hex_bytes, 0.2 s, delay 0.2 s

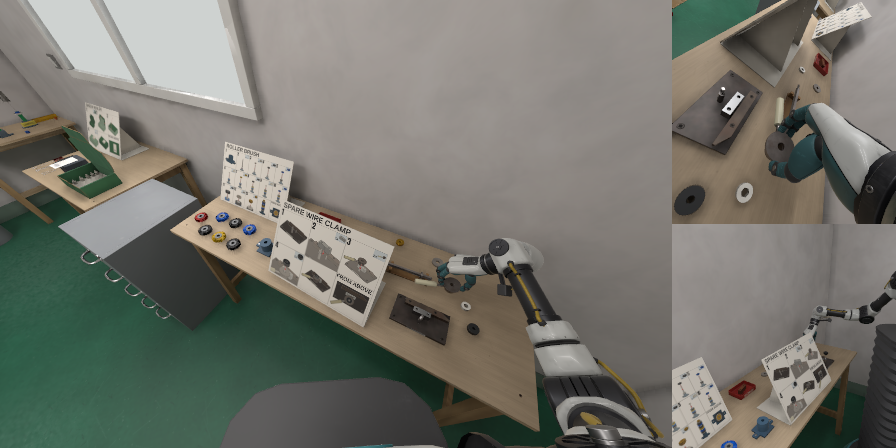R 380 666 382, 4 100 -1, -86 4 51, 45, tips 15 14 124, 24 74 125, 5 75 125, -10 41 57, -22 41 51. Base. Camera 765, 0 71 71, 100 0 0

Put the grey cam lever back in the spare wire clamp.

9E48F47FA7D98346A2AE9800800800800800800800800800800800800800800800800800800
